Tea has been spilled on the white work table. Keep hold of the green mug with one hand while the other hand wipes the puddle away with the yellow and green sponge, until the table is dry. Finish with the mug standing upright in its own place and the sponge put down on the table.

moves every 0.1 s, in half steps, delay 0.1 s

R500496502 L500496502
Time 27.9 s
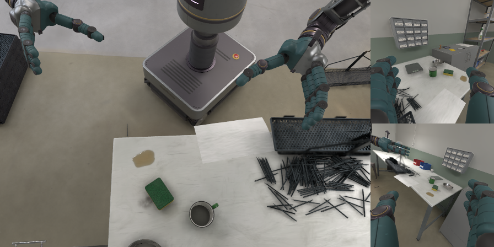C565 R411680399572507431435471430202t500381732i537616735m500616735r463616735e390596529 L580670351446507416416502554202t500620732i537383734m500383734r463383734e658556421

R500496502i500504499r500504499
Ri500517493r500517493
Ri500527487r500527487 L500496504
Ri500531483r500531483
Ri500522486r500522486
Ri500519485r500519485
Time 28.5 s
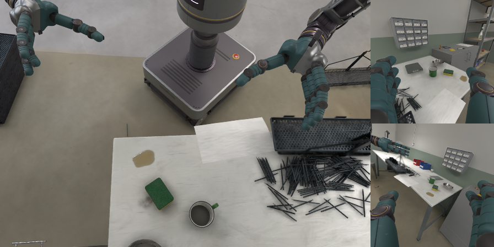C565 R411680399572507431435471430202t500381732i537644722m500616735r463644722e390596529 L580670351446508416416501554202t500620732i537383734m500383734r463383734e658556421

Ri500513489r500513489
hold
hold
R500500504 L500500502
R500512502e500522496 L500512502e500520498
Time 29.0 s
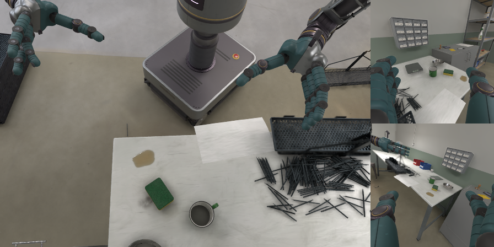C565 R411680399572507431435471430202t500381732i537664707m500616735r463664707e390596529 L580670351446508416416501554202t500620732i537383734m500383734r463383734e658556421

R500530502e500540496 L500528504e500536498
R500546502e500554496 L500544504e502552496
R500546504e500556496 L498546502e504556494
R500542504e500552496 L498542502e502552494
R500538504e500548496 L500538504e500544496
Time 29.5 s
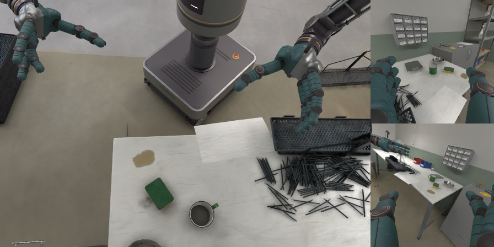C565 R411689399572508431435471429202t500381732i537664707m500616735r463664707e390605529 L580679351446508416416502554202t500620732i537383734m500383734r463383734e658565421

R500536502e502544496 L500534504e498540498
R500536502e502544496 L500534504e498538498
R502534502e500544498 L500534502e498540498
R500534504e500544498 L500534502e498540498
R500534504e500542498 L500534504e498540498
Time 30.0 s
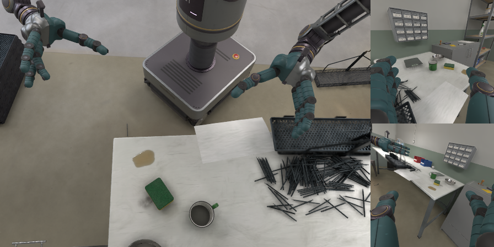C565 R411699399572507431435471430202t500381732i537664707m500616735r463664707e390615529 L580689351446507416416501554202t500620732i537383734m500383734r463383734e658576421

R500526502e502536498 L500526504e494530500
R500512502 Le494516502
hold
hold
hold
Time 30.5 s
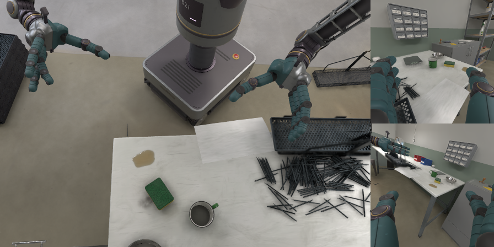C565 R411705399572507431435471430202t500381732i537664707m500616735r463664707e390621529 L580695351446507416416501554202t500620732i537383734m500383734r463383734e658581422

L500500502
Rt500502500m500498500 Lt500498500i500502500m500502500r500502500
R508496493502500502500t500508500m500493500 L496496496502500498500t500492500i500508500m500508500r500508500
R517496481504502502500t500512500m500488500 L489494489504500496500t500488500i500512500m500512500r500512500
R533496461508504503500t500511500m500489500 L480494475507502491500t500489500i500511500m500511500r500511500
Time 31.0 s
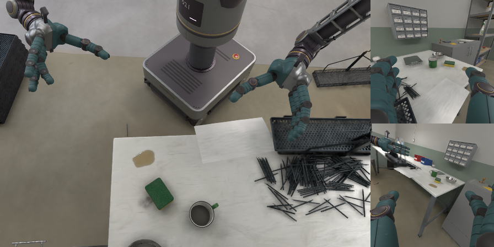C565 R411705399572508431435472429201t500384732i537664707m500613735r463664707e390621529 L580695351446508416416502554201t500616732i537387735m500387735r463387735e657581421

R544498447511506507500t500508499m500489499 L473494464513502489500t500492500i500511500m500511500r500511500
R557496430515508509500t500506499m500489499 L466492452517502485500t500494500i500511500m500511500r500511500
R565496423517508511500t500506500m500489500 L460492443521502482500t500494500i500511500m500511500r500511500
R566496419519508511500t500507500m500488500 L455492437522502478500t500493500i500511500m500511500r500511500
R566496419519508513500t500508500m500487500 L455490435522504478500t500492500i500511500m500511500r500511500
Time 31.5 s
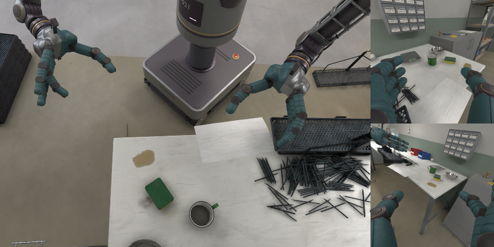C565 R423706383568518429433476430167t500398732i537664707m500593734r463664707e394612521 L572695340446522419418503556168t500602733i537406735m500406735r463406735e646568419

R566496419517510511500t500508500m500488500e539452437 L453490437524504478500t500492499i500511500m500511500r500511500
R568494419517510513500t500508500m500488500e545450435 L455490437524502478500t500491499i500511500m500511500r500511500
R566496417519510513500t500509500m500488500 L453490437524502476500t500491500i500504500m500504500r500504500
R568494417519510513500t500509500m500489500 L453490435522502476500t500490500i500505500m500505500r500505500
R566496417517510513500t500510499m500495500 L453490435522502476500t500489500i500503500m500503500r500503500
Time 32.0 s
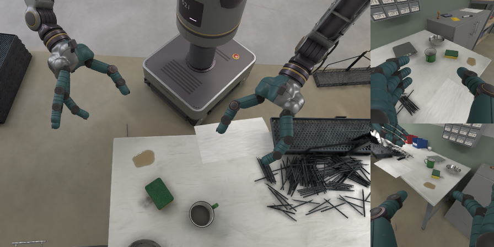C565 R440706361561535429430481431136t500410732i537664707m500574734r463664707e404601505 L560695323449547428421506561139t500590732i537422735m500422735r463422735e628551421

R566494417517510513500t500510499m500496500 L453490435522502476500t500499500i500502500m500502500r500502500
R566494417517510511500t500510500m500498500 L453490435522502478500t500491500i500507500m500507500r500507500
R568494417517510511500t500511500 L453490435522502478500t500497500i500501500m500501500r500501500
R568498417517510513500t500500501m500497500 L455494435522502478500t500494500i500502500m500502500r500502500
R568498415517510513500t500508500i500495505m500483498r500495505 L455496433520502478500t500499500i500497500m500497500r500497500
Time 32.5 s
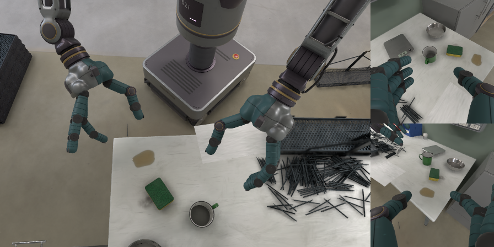C565 R457707339552550431426486434115t500424732i537664707m500567734r463664707e420592486 L548696306457569441424507564123t500579732i537428735m500428735r463428735e619548418

R566502415517510513500t500503500i500501500m500501500r500501500 L457502433520502478500t500499500
R566506415517510513500t500504500i500501499m500505501r500501499 L453508435519504481500
R562518417517510513500t500503500m500508501e638512410 L455516437519502481500
R560528419515510513500i500502498m500503500r500502498e638532414 L460526443517502481500
R551540430513510513500t500502500i500504496r500504496 L467532454515502483500
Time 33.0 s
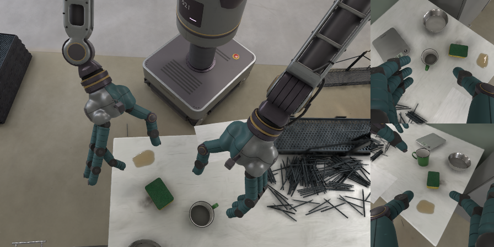C565 R473710317544565438423491437108t500429732i537662709m500565735r463662709e450590463 L537699289469586459427507568125t500578732i537425735m500425735r463425735e614562404

R542546443511510511500i500504496r500504496 L478536468511502485500
R527540464507508510500 L487528483505500488500
R517530481505506508500 L491520493501500492500
R504514494i500505495r500505495 L498508500
L502500504498500498500
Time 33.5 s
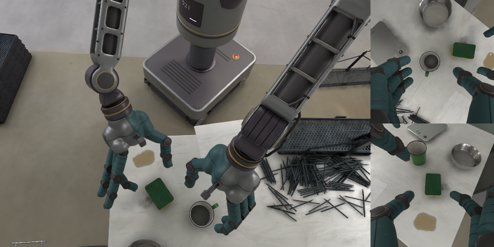C565 R483721304535574443420493440108t500430732i537661710m500567735r463661710e472602450 L532708281479593470429507570125t500578732i537425735m500425735r463425735e603574392

hold
hold
L500498502
hold
R500496504 L500496502
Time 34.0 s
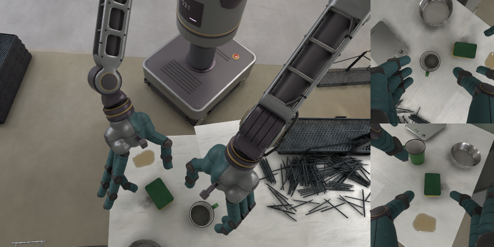C565 R483721304534575443420491441108t500430732i537661710m500567735r463661710e473602450 L532708281480593469429508570125t500578732i537425735m500425735r463425735e602574392

R500494506
hold
L500494504
hold
hold
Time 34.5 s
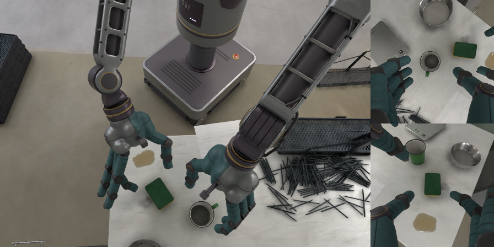C565 R483721304534575443420491441108t500430732i537661710m500567735r463661710e473601450 L532708281480593469429508570125t500578732i537425735m500425735r463425735e602574392

R502500498t500505500i500503497m500495500r500503497 L498506500t500495500i500505500m500505500r500505500
R506508494t500510500 L496518494t500490500i500510500m500510500r500510500
R511520483t500505500m500495500 L493536488t500493500i500503500m500503500r500503500
R514526475t500505500m500495500 L495548482t500500499i500501500m500501500r500501500
R516528473t500504500m500495500 L493556482t500497500i500503500m500503500r500503500
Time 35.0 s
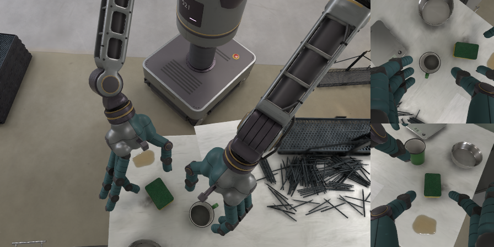C565 R484724302534575443420492441097t500437732i537660711m500562735r463660711e474606449 L531712280480593470429508570111t500571732i537432735m500432735r463432735e601577390

R516528475m500496500 L491556481t500493500e486562469
R514524479t500512498i500501499m500483497r500501499 L491546487498498500500t500481498i500510499m500510499r500510499
R511520483t500503499i500504496m500495499r500504496 L493536488t500499500i500501500m500501500r500501500
R509514487t500498500i500506494m500503501r500506494 L493524492t500504500i500499500m500499500r500499500
R507510491i500506494r500506494 L494518494498500500500
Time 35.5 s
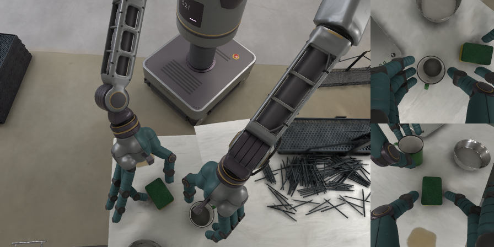C565 R487732295534575444420492441075t500445731i537658712m500549733r463658712e478621445 L529727275480593470429507570095t500561731i537438734m500438734r463438734e598589384

R506504496i500504496r500504496 L498508498
R502498500
Ri500504496r500504496 L500494502
Ri500508493r500504497
hold
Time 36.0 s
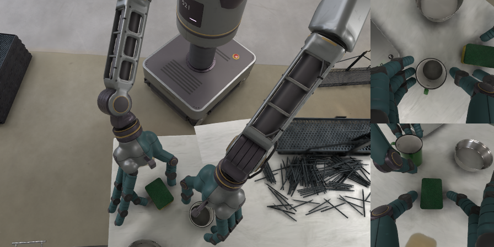C565 R488734293534575443420491441087t500441732i537656714m500556735r463656714e479625444 L529730274480593470429507570104t500567732i537435734m500435734r463435734e596591383

Ri500505496r500506494
R500494506i500505495r500506494 L500494504
Ri500504496r500506494 L500492504
Rr500508493 L500492504
Ri500506495
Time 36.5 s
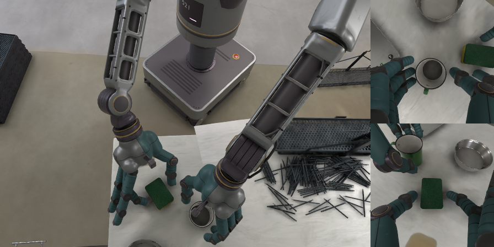C565 R488734293534575443420491441087t500441732i537660710m500556735r463656713e479624445 L528729274480593470429508570104t500567732i537435734m500435734r463435734e596591383

Rr500504496
Ri500503497r500505495
Rt500505500m500494500r500504496 Lt500494500i500506500m500506500r500506500
Rt500511500m500488500 Lt500489500i500511500m500511500r500511500
Rt500512500m500488500 Lt500488500i500512500m500512500r500512500
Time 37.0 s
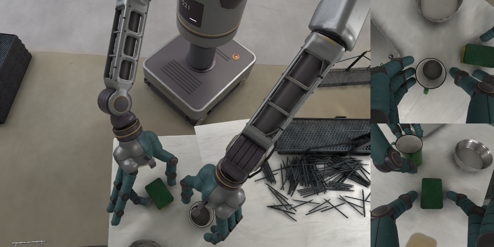C565 R488734293534575443420491441085t500441732i537664706m500555735r463659711e479624445 L528729274480593470429508570102t500567732i537436734m500436734r463436734e596591383

Rt500512500m500487500 Lt500488500i500512500m500512500r500512500
Rt500511500m500494500 Lt500488500i500512500m500512500r500512500
Rt500505500m500495500 Lt500488500i500512500m500512500r500512500
Rt500505500 Lt500499500i500499500m500500499r500499500
Rt500503499i500498502m500493498r500504496 Lt500498499i500497500m500502499r500497500
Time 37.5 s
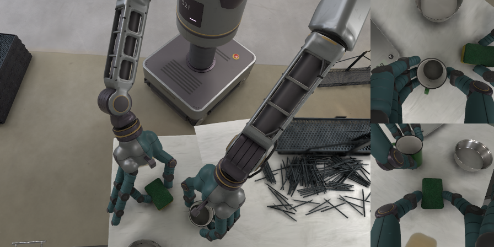C565 R488734293534575443420491441057t500456732i537664706m500541735r463659711e479624445 L528729274480593470429508570072t500551732i537456735m500451735r463456735e596591383

Rt500507499i500491507m500488497r500499500 Lt500495498i500498499m500505498r500498499
Rt500509498i500490508m500484496r500494505 Lt500492498i500502499m500506499r500502499
R499488508t500509498i500490508r500492506 L500490504
R493476511i500490507r500493505 L500480504t500492499i500503500m500508499r500503500
R481464517t500505499i500490507m500494499r500495504 L500466502t500493499m500509499
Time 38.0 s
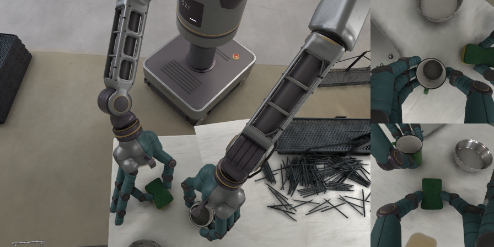C565 R488733293534575443420491441043t500461731i537654715m500532733r463649719e479624445 L528729274480593470429507570072t500550731i537455734m500450735r463455734e596590383

R466458527t500503500i500489507m500497500 L500454502t500493499i500503500m500510499r500503500
R447464538t500502500i500489507m500498500r500504497 L500446504t500493499
R430480551i500494504m500498500r500506495 L498442504
R414498560t500502500i500502499m500498500r500507494 L498450502t500492499i500501500m500512498r500501500e504498502
R406504563i500508495r500504497 L500462500
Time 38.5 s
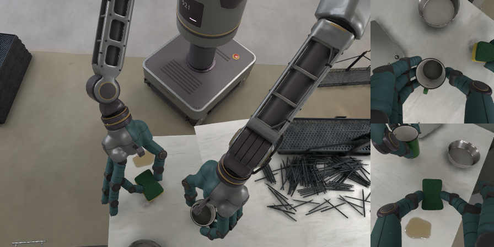C565 R478726300533574442419490442044t500461732i537639725m500533734r463646722e471610448 L528719274480593469429508570071t500549731i537458734m500449735r463458734e597584385

R410504561i500511493m500498499r500502498e445494522 L502476502
R422504554i500510493r500503498
R441502542t500502499i500508494r500505496
R456500531i500507495r500506496 L500496502
R473498520i500505496r500505496
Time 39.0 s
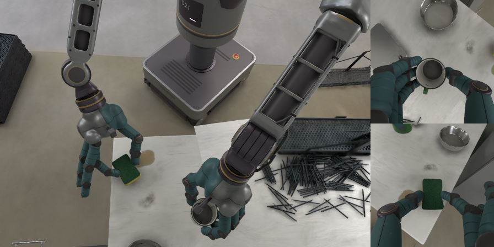C565 R458728314534574442420491441047t500460732i537652716m500536735r463652716e456604455 L529714274480593470429508570071t500549732i537459734m500449735r463459734e598583386

R491498511i500504497r500503497
Rt500502500i500503498r500502498
Rr500503498
Ri500501499
Ri500501499
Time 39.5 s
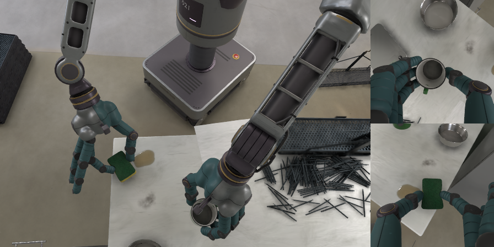C565 R454728316534574443420491441048t500460732i537659711m500536735r463659711e454604456 L528714274480593470429507570071t500549732i537459734m500449735r463459734e598583386

R500496502i500501499r500502498 L500494504
hold
hold
R500494502r500499500 L502494502
hold
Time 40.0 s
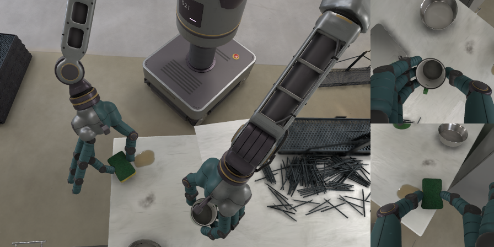C565 R454729316534575443420491441048t500459732i537660711m500536735r463662709e455604456 L528714274480593470429508570071t500549732i537459734m500449735r463459734e598583386

hold
R507508508
R513520513
R521528518
R526522522 L500494504
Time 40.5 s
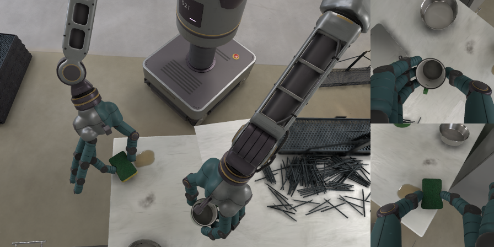C565 R456731316534575443420491441048t500459732i537660711m500536735r463660710e455604456 L529714274480593470429507570071t500549732i537459734m500449735r463459734e598583386

R534512530
R541500535
R547496539
R549498539
R547498537
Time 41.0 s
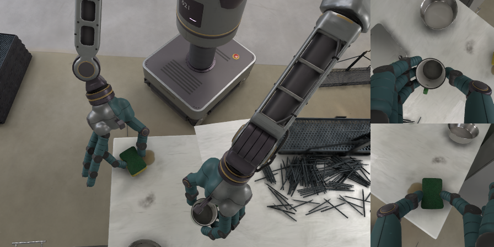C565 R464734323533574442419490442048t500460732i537660711m500536735r463660710e452598459 L529714274480593470429507570071t500549732i537459734m500449735r463459734e598583386

R547498537m500496499
R547496537
R547498533
R537498517e517498491
R530498500
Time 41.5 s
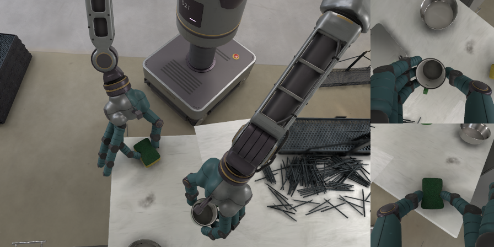C565 R476734332533574442419490442048t500460732i537660711m500536735r463660710e449591463 L529714274480593470429507570071t500549732i537459734m500449735r463459734e599583386

R513496481
R492498471
R473496466
R459496467
R453496467
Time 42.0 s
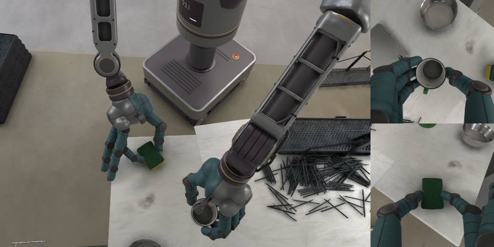C565 R478734327534575443420492441048t500460732i537660711m500536735r463660710e456593459 L529714274480593469429508570071t500549732i537459734m500449735r463459734e598583386

R451496467
R456496469
R460490469
R476476472
R494458470
